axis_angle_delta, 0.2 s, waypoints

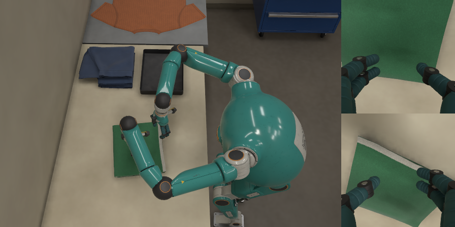R 463 24 104, 10 1 -100, -68 73 -6, 57, tips 0 -38 145, 12 37 147, -12 37 146. L 566 142 118, 2 -14 -99, -24 96 -14, 58, tips 0 38 145, 12 -37 146, -12 -37 147. Base. Camera 264 1017 1651, 8 -58 -81, -99 -14 0

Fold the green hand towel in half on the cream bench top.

right position: 0.1 0.9 -0.7; rotation: 0.07 0.23 -0.97 6.5; gripper: 5.8; thumb: 0.0 -0.1 0.0; index: 0.0 0.0 0.0; middle: 0.0 0.0 0.0
left position: 2.1 -0.7 -0.2; rotation: 1.00 0.10 0.00 2.8; gripper: 5.8; thumb: 0.0 0.0 0.0; index: 0.0 0.0 0.0; middle: 0.0 -0.1 0.0
base: 0.0 0.0 0.0
